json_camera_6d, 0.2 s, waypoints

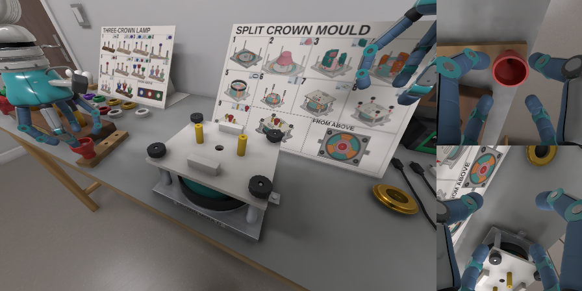R 257 -81 200, 0 79 62, -64 48 -60, 70, tips 0 -41 123, 42 0 123, 0 42 123, -42 0 123. L -307 -24 311, 0 79 61, 57 50 -65, 54, tips 0 34 123, 34 0 123, 0 -34 123, -34 0 123. Base. Head 0 38. Camera 251, 0 -78 -62
{"right": {"position": [0.257, -0.081, 0.200], "rotation": [0.772, 0.391, -0.501, -0.635, 0.480, -0.605], "gripper": 0.070, "thumb": [0.000, -0.041, 0.123], "index": [0.042, 0.000, 0.123], "middle": [0.000, 0.042, 0.123], "ring": [-0.042, 0.000, 0.123]}, "left": {"position": [-0.307, -0.024, 0.311], "rotation": [0.820, -0.353, 0.451, 0.572, 0.501, -0.650], "gripper": 0.054, "thumb": [0.000, 0.034, 0.123], "index": [0.034, 0.000, 0.123], "middle": [0.000, -0.034, 0.123], "ring": [-0.034, 0.000, 0.123]}, "base": [0.000, 0.000, 0.000], "head": [0.002, 0.667]}

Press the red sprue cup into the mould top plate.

{"right": {"position": [0.257, -0.081, 0.200], "rotation": [0.772, 0.391, -0.501, -0.635, 0.480, -0.605], "gripper": 0.070, "thumb": [0.000, -0.041, 0.123], "index": [0.042, 0.000, 0.123], "middle": [0.000, 0.041, 0.123], "ring": [-0.042, 0.000, 0.123]}, "left": {"position": [-0.305, -0.014, 0.317], "rotation": [0.820, -0.353, 0.450, 0.572, 0.501, -0.649], "gripper": 0.054, "thumb": [0.000, 0.033, 0.123], "index": [0.034, 0.000, 0.123], "middle": [0.000, -0.034, 0.123], "ring": [-0.034, 0.000, 0.123]}, "base": [0.000, 0.000, 0.000], "head": [0.002, 0.667]}
